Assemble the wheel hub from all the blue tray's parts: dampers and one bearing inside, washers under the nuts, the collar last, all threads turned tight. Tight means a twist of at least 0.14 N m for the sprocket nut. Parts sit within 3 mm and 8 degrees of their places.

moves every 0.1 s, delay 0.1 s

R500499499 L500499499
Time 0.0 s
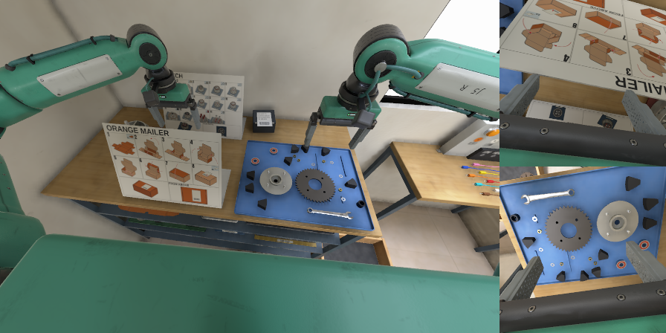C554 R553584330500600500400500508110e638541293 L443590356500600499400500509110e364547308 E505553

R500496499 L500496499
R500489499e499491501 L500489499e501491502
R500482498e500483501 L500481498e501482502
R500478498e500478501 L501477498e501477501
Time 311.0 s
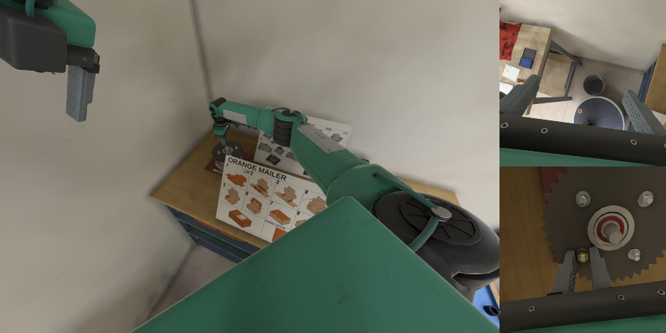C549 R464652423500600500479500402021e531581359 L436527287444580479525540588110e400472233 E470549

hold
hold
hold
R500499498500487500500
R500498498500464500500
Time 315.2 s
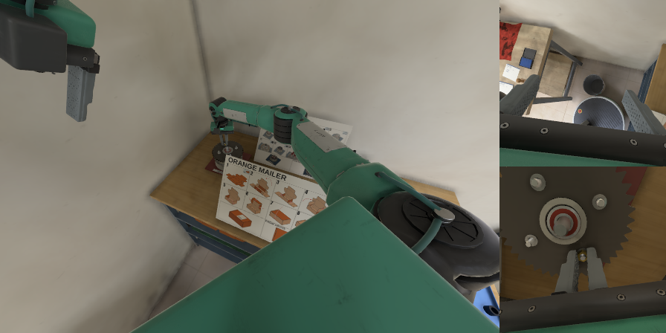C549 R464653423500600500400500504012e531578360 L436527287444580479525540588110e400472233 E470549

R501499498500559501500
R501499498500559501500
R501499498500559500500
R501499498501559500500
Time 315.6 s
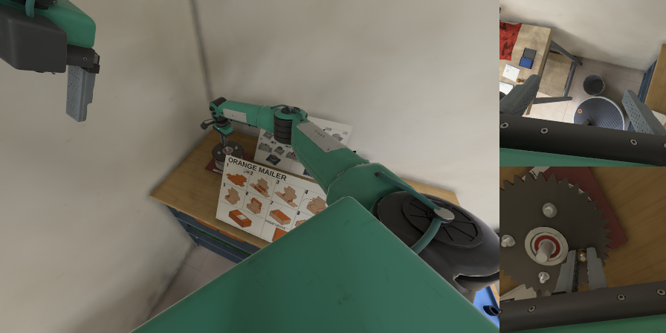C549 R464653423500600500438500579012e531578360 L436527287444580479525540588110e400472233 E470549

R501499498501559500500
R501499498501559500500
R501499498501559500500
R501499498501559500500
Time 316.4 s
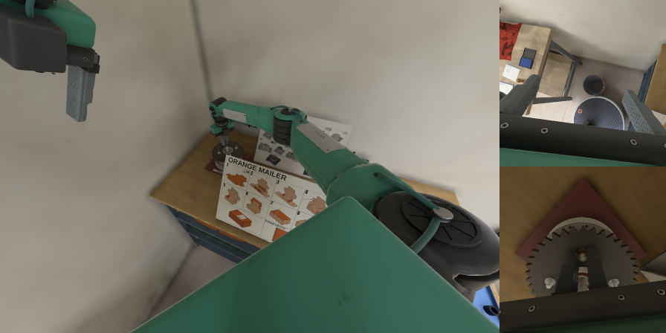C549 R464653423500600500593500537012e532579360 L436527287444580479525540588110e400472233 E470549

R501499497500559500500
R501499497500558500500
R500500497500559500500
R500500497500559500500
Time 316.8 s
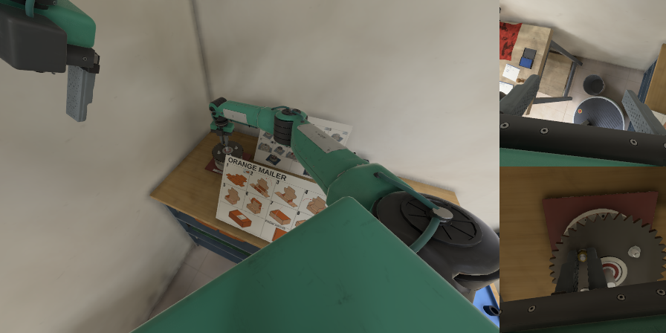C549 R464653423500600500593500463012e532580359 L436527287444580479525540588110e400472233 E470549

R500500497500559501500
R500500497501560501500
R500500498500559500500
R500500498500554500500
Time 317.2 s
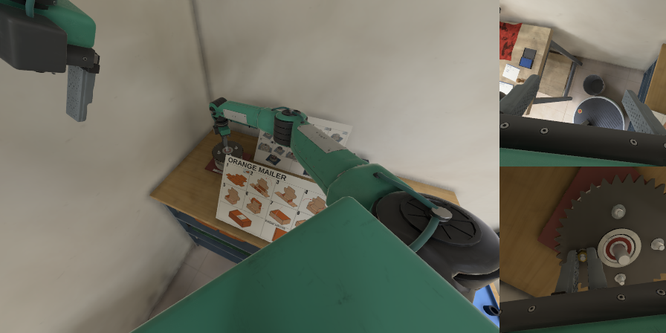C549 R464653423500600500530500405012e532580359 L436527287444580479525540588110e400472233 E470549

R500500498500535500500
hold
R500500498500502500500
hold
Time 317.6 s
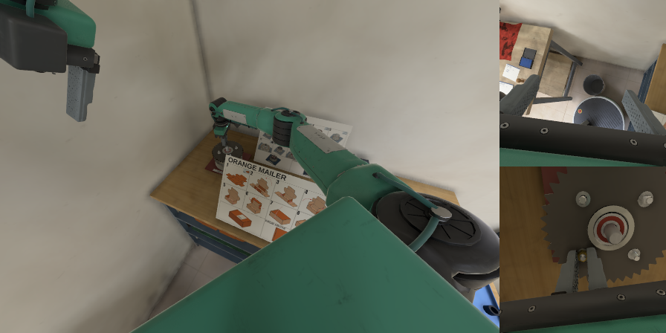C549 R464653423500600500478500402012e531581359 L436527287444580479525540588110e400472233 E470549

hold
R500500498500499500510
R500500498500499500509
hold
R500498498
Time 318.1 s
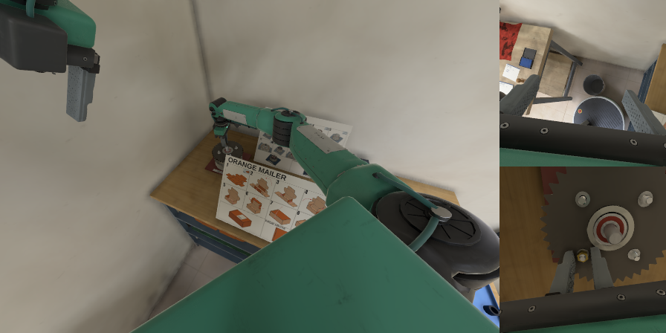C549 R464653423500600500479500402021e531581359 L436527287444580479525540588110e400472233 E470549

hold
hold
R500498498501496500500
R500498499500476500500
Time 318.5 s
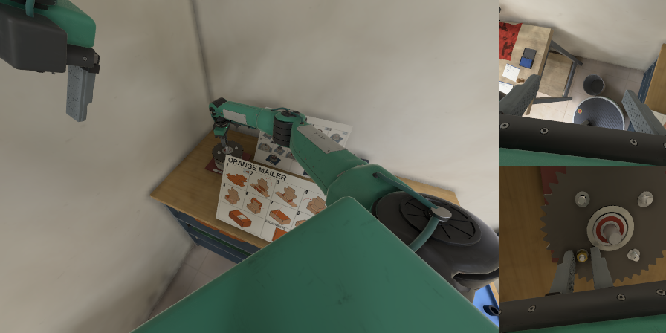C549 R464653423500600500479500402021e531581359 L436527287444580479525540588110e400472233 E470549

R500499499500454500500
R500499498500443500500
R501499498500442500500
R501498498500441499500
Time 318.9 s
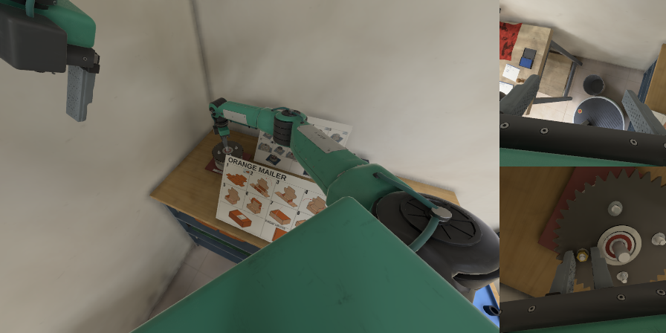C549 R464653423500600500553500415021e531580359 L436527287444580479525540588110e400472233 E470549

R501499498500441499500
R500499498499440500500
R500499498499441500500
R500498498500441500500
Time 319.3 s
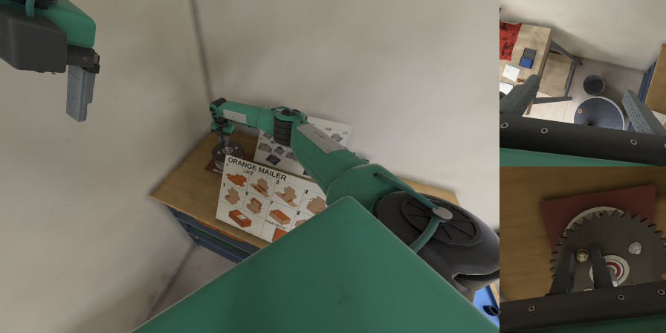C549 R464653423500600500599500487021e531580359 L436527287444580479525540588110e400472233 E470549

R500498498500441500500
R501498499500441499500
R501499498500441499500
R500499498500441500500
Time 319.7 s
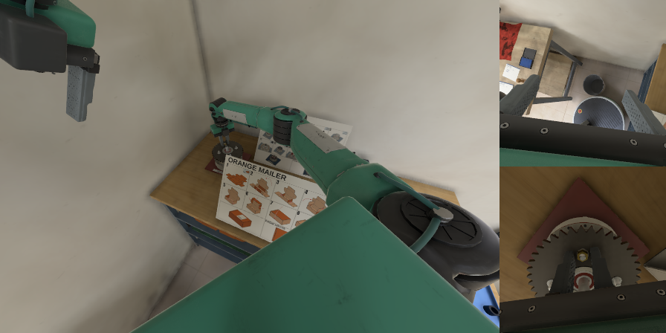C549 R464653423501600500574500568021e531579360 L436527287444580479525540588110e400472233 E470549

R500498498500441500500
R500498499500442500500
R500498499499441500500
R501499498499441499500
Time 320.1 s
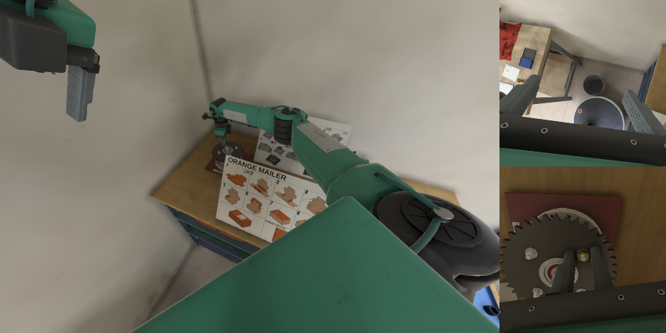C549 R464653423500600500496500600021e531579360 L436527287444580479525540588110e400472233 E470549

R500499498500441499500
R500498498500441500500
R500498498500441500500
R501498498500441500500
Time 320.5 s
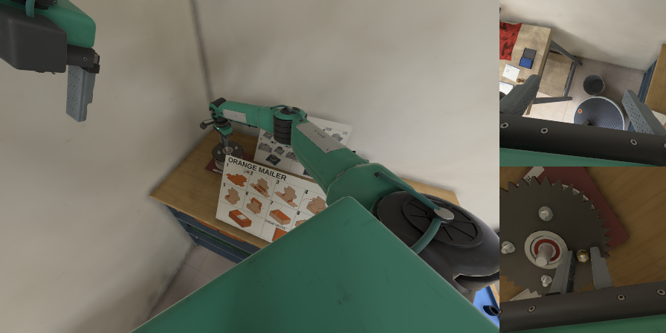C549 R464653423500600500421500561021e531578360 L436527287444580479525540588110e400472233 E470549

R501499499499441500500
R501499499499441499500
R500499498500445499500
R500498498500465500500
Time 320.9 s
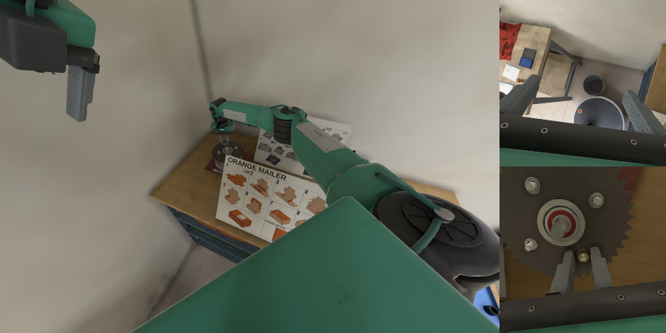C549 R464653423500600500402500481021e531578360 L436527287444580479525540588110e400472233 E470549

R500498498500487500500
hold
hold
R501499498500500500500
hold
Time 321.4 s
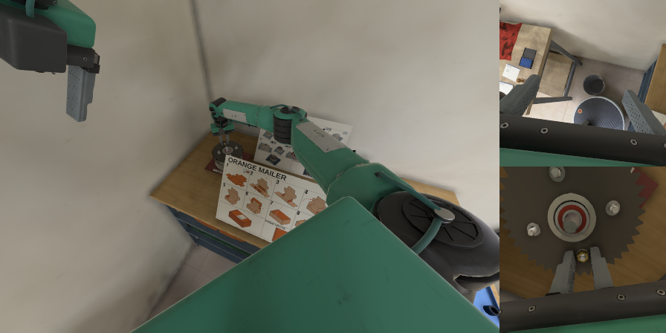C549 R464653423500600500405500470021e531578360 L436527287444580479525540588110e400472233 E470549

R500499498500500500486
hold
hold
hold
R501499498500513500500
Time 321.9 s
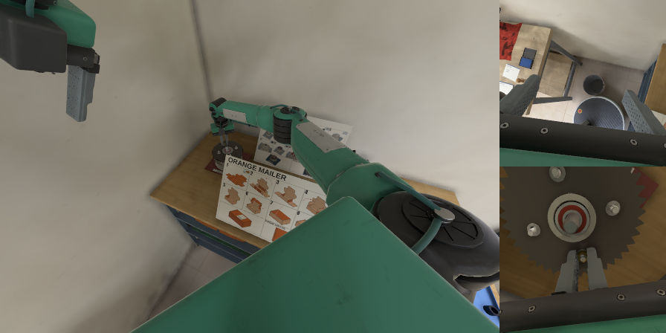C549 R464653423500600500405500470012e531578360 L436527287444580479525540588110e400472233 E470549

R501499498501535500500
R501499498501551500500
R501499498501555500500
R500499498500556501500
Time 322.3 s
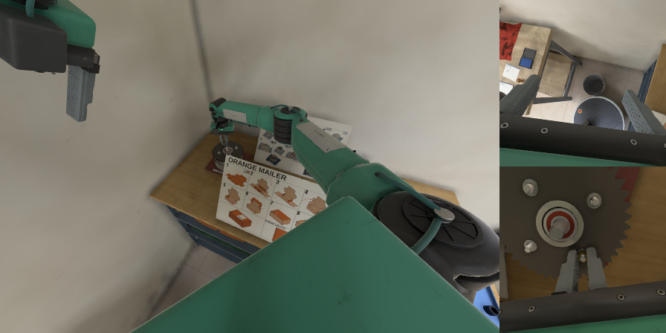C549 R464653423500600500401500513012e531578360 L436527287444580479525540588110e400472233 E470549

R500499498500557501500
R501499498501557500500
R501499498501556500500
R501499498501557501500
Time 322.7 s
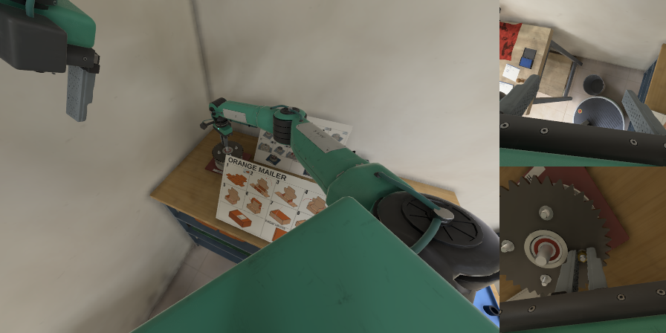C549 R464653423500600500443500582012e531579360 L436527287444580479525540588110e400472233 E470549

R501499498501557501500
R501499498500557500500
R501499498500557500500
R501499498501557500500
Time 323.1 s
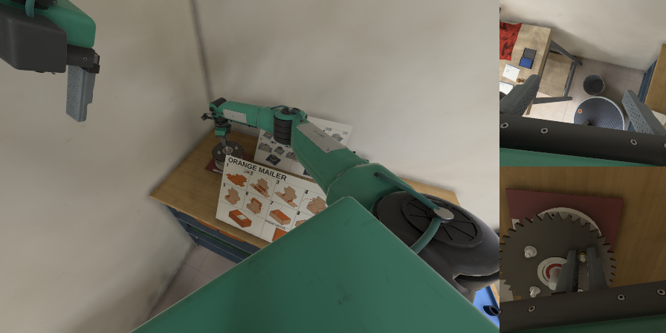C549 R464653423500600500533500594012e531579359 L436527287444580479525540588110e400472233 E470549

R501499498501556500500
R501500497501556500500
R501500497500557500500
R501500497500556500500
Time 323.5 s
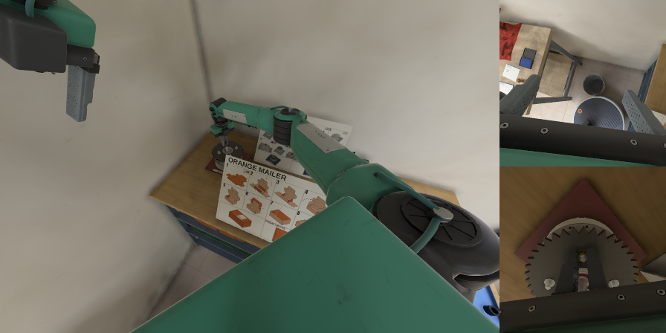C549 R464653423500600500592500538012e531579359 L436527287444580479525540588110e400472233 E470549

R501500497500556500500
R501500497500548500500
R500500497500532500500
R500500497501521500500
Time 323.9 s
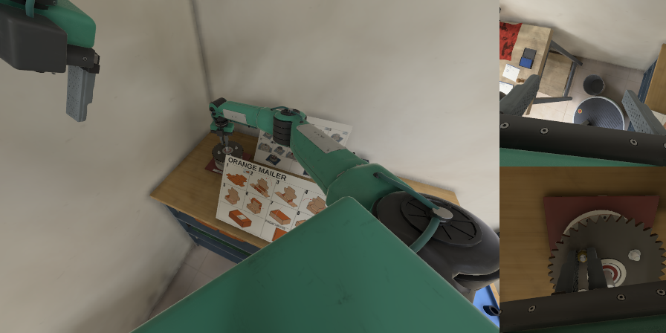C549 R464653423500600500594500466012e531580359 L436527287444580479525540588110e400472233 E470549

R500500497501517500500
R500500497500516500500
R500500497500516500500
R500500497500516500500
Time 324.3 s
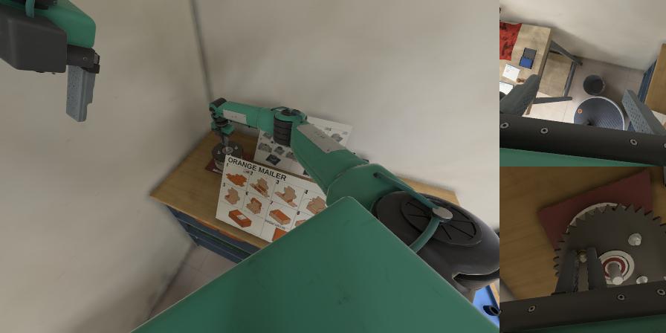C549 R464653423500600501584500446012e531580359 L436527287444580479525540588110e400472233 E470549

R500500497500516500500
R500500497500516500500
R500500497500516501500
R500500497500516501500
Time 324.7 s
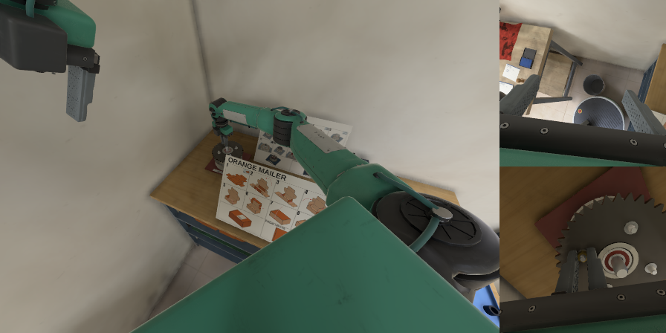C549 R464653423500600501566500425012e531580359 L436527287444580479525540588110e400472233 E470549

R500500497500516500500
R500499498500499500500
hold
hold
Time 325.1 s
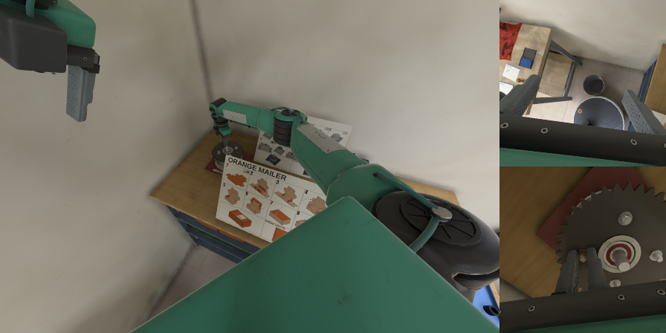C549 R464653423500600500559500419012e531580359 L436527287444580479525540588110e400472233 E470549

hold
hold
R501499498500507500500
R501499498500513500500
R500499498500511500500
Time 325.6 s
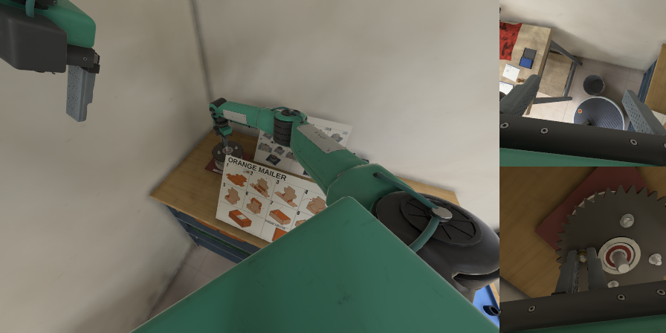C549 R464653423500600500555500416012e531580359 L436527287444580479525540588110e400472233 E470549

hold
hold
hold
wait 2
R501499498
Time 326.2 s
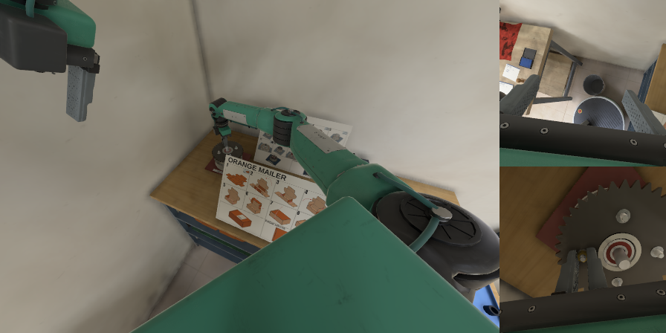C549 R464653423500600500549500413012e531580359 L436527287444580479525540588110e400472233 E470549

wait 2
R501500498500503500500
R501500498500504500500
hold
R501499498500502500500
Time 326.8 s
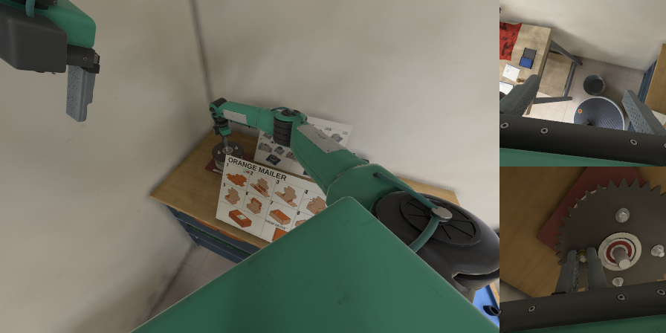C549 R464653423500600500547500412012e531580359 L436527287444580479525540588110e400472233 E470549

hold
hold
R501499498500502500512
hold
R501499498500501500500
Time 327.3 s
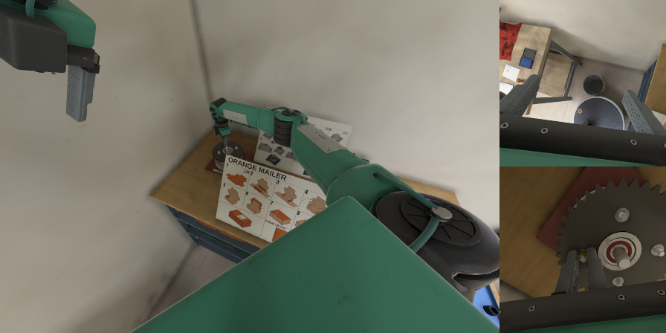C549 R464653423500600500547500411014e531580359 L436527287444580479525540588110e400472233 E470549

hold
hold
hold
R500494498
R500487498
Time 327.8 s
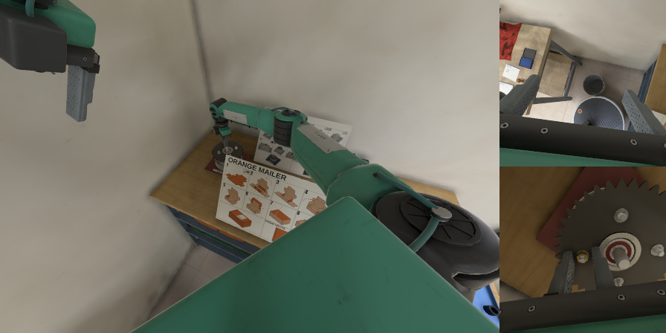C549 R464653423500600500546500411024e531580359 L436527287444580479525540588110e400472233 E470549

R507480495
R520475488500498500500
R536478480500495500500
R550488473500491500500
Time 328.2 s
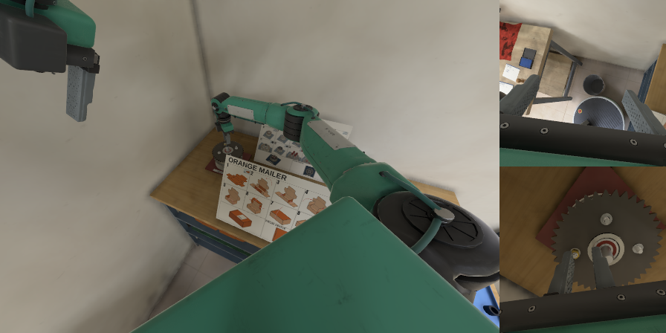C549 R473644419500600501549501413024e547576362 L436527287444580479525540588110e400472233 E470549

R557498469499487500500
R559501467499483500500
R558500467499481500500
R558500467499480500500
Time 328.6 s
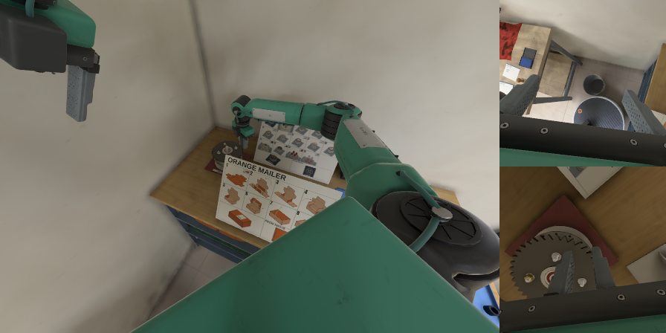C549 R493644408500600501565501424024e570575361 L435527287444580479525541588110e399472233 E470549

R559500467499479500500
R559500467499479499500
R559500467499479499500
R559500467499479500500
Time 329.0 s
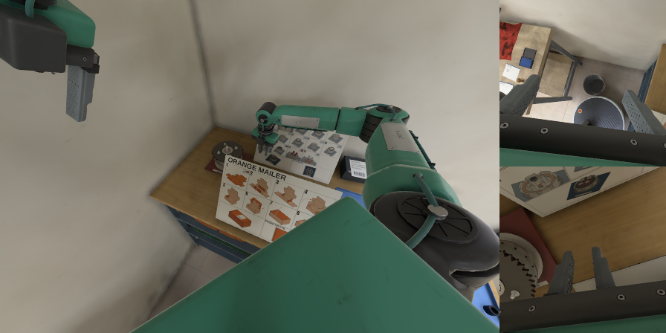C549 R518644395500600501584500446024e596573352 L435527287444580479525541588110e399472233 E470549

R558500468499480500500
R558500468500480500500
R557500468500480500500
R557499468499480499500
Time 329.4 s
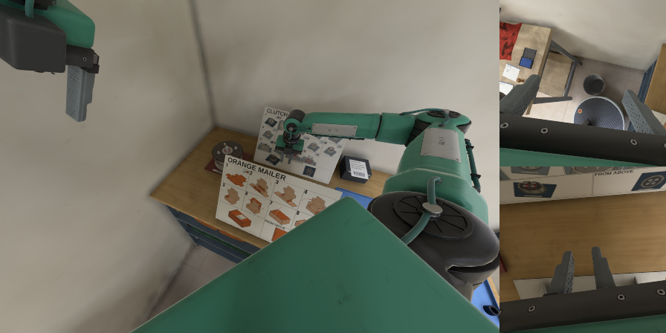C549 R543645382499600501596501474024e619567337 L435527287444580479525541588110e399472233 E470549

R558499468499480499500
R557499468500480500500
R558500467500480500500
R558500468500480500500e526478450
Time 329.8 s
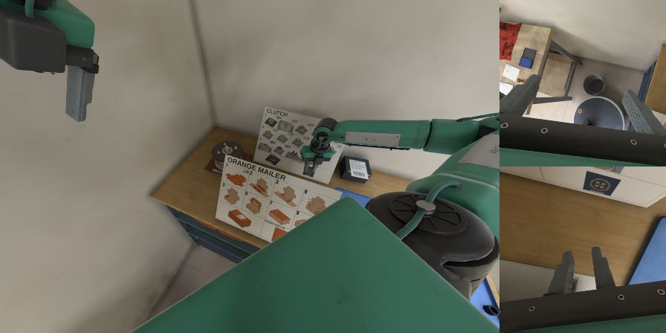C549 R568645369500600501600500503024e636558317 L435527287444580479525541588110e399473234 E470549

R557499468499480500500e522479449
R556499469499480500500e518479449
R557500468500480500500
R558500468500480500500
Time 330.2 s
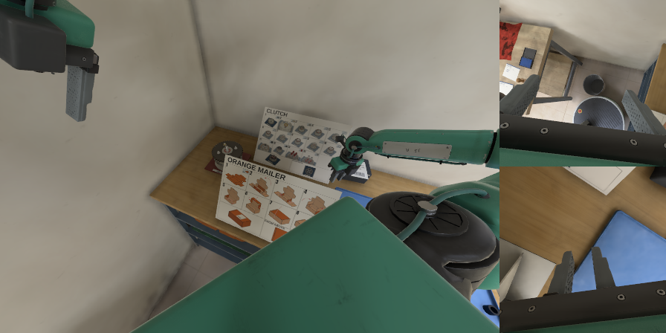C549 R596645354499600500593500536024e647545289 L435527287444580479525541588110e398473234 E470549

R557499468500480499500
R558499468500479499500e503480456
R557499468500479500500e501484457
R558499468500480500500e499487460
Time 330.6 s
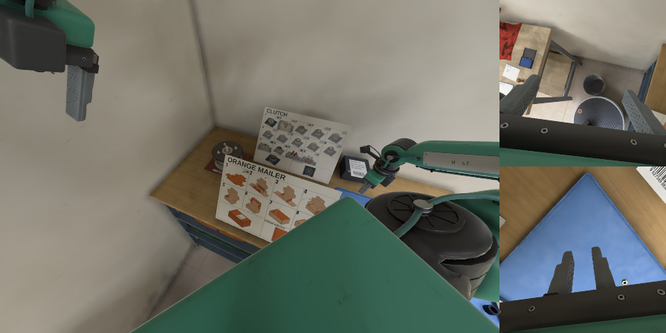C549 R621646341500600500578500562024e648536269 L435527287444580479525540588110e398473234 E470549

R558501469500480500500e498491465
R557504469500479500500e497493471
R553514470500480499500e499501479
R548527473500483499500e502512489
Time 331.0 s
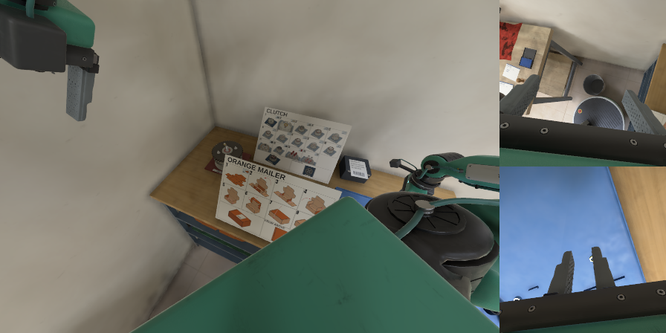C549 R643647330499600501559500580024e647533259 L435527288444580479525541588110e398473234 E470549

R537539479500487500500e505521502
R524547486500491500500e506525514
R511543493500495499500e505523519
R504530497
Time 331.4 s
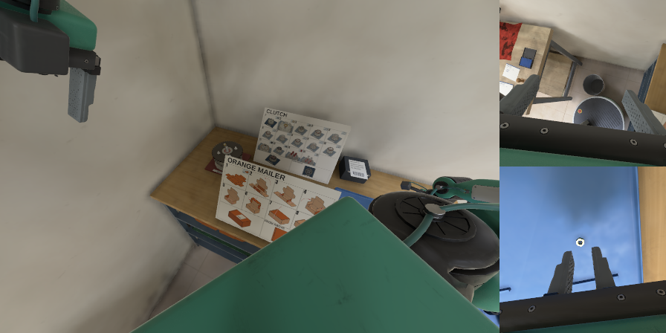C549 R657666323499600500545500589024e649541258 L435527288444580479525540588110e398473235 E470549

R500515498
R499504498
hold
hold
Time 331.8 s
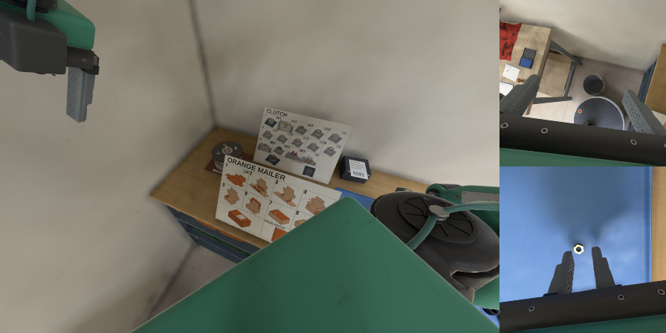C549 R657672322500600500544500590024e650545262 L435527287444580479525540588110e398473234 E470549

hold
hold
hold
R499499500
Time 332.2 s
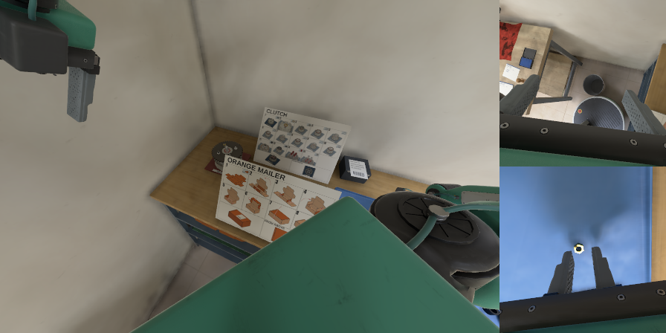C549 R657672322500600500545500590024e650545262 L435527288444580479525541588110e398473234 E470549

R499499500
hold
hold
R499502497
R498505496500501500500
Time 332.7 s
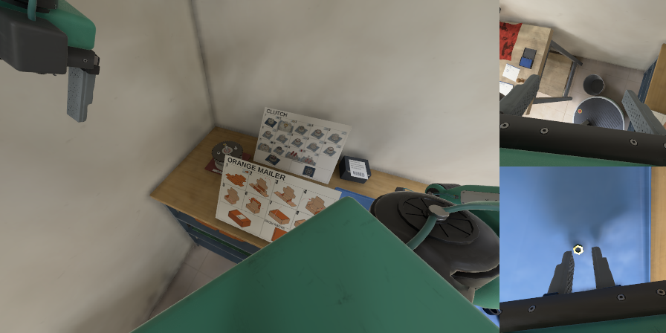C549 R657672323500600500545500590024e650545262 L435527288444580479525541588110e398473234 E470549

R497509496
R498510496500501500500
R499509497
R499506498
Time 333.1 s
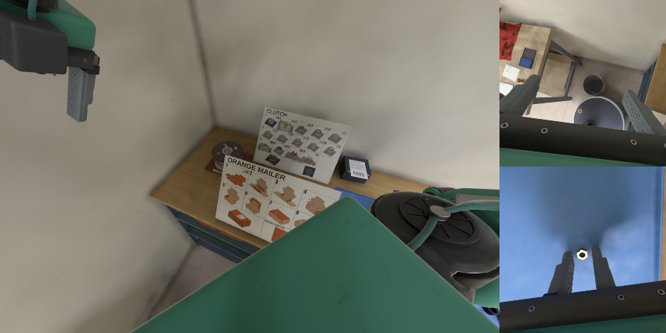C549 R656676321500600500546500589024e650547264 L435527288444580479525540588110e398473234 E470549

hold
R500500499
R500499499
hold
R499499499500500500484
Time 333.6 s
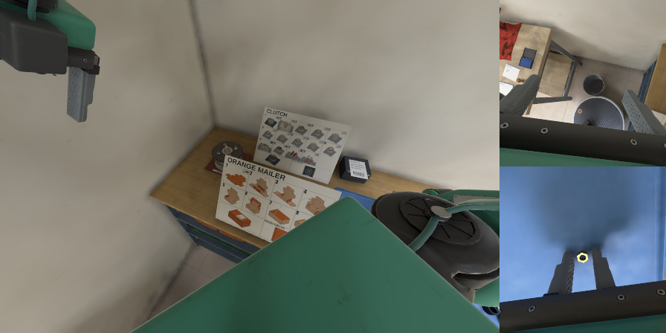C549 R656678321500600500546500589024e650548265 L435527288444580479525540588110e398473234 E470549

hold
hold
hold
R500497498
R500492498500500500495
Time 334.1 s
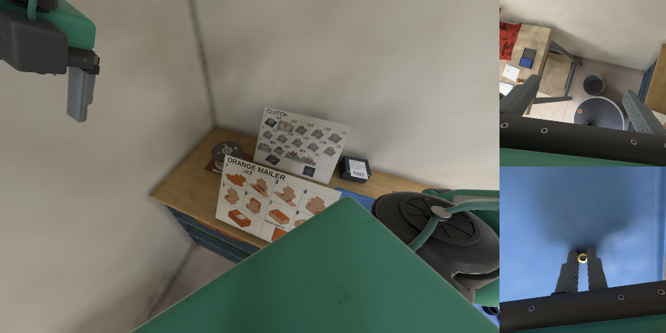C549 R656678322500600500546500589012e650548266 L435527288444580479525540588110e398473234 E470549

R500485499
R498470500500499500500e498487483
R496455501500497500500e496480476
R488446506500493500500e495477478
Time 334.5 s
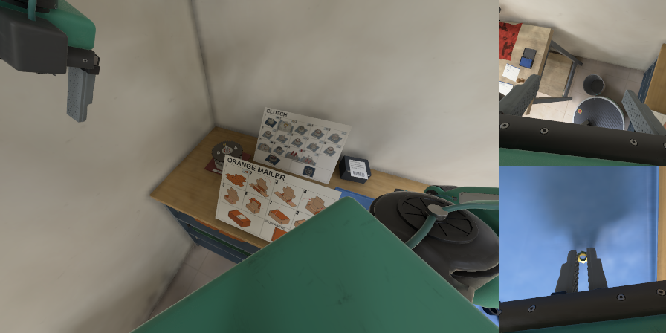C549 R656671321500600500545500589012e649544261 L435527288444580479525541588110e398473234 E470549

R478443513500487500500e494476484
R465452522500481500500e496482498
R455465529500477501500e499492510
R448480534500475501500e502500524
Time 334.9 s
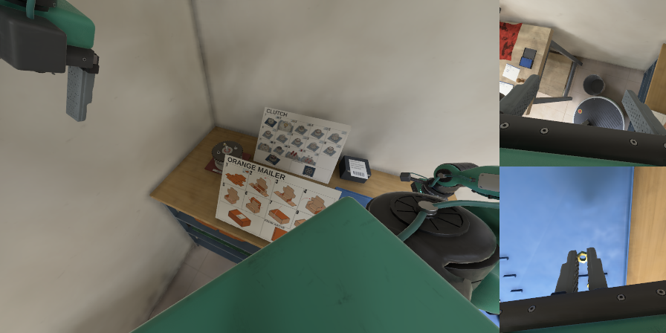C549 R647648328501600500529500596012e647534255 L435527288444580479525540588110e398473235 E470549

R445491535500474500500e503507534
R444497534500474500500e503513539
R444498534500474501500
R442499533500475501500
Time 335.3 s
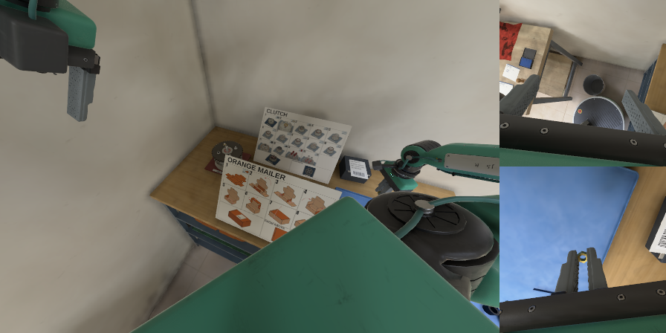C549 R625643342500600500491500600012e648536268 L435527288444580479525541588110e398473234 E470549

R441499531500475500500
R440499530501474500500e494523548
R441499528501475500500e490525549
R440499527500475500500e486525552
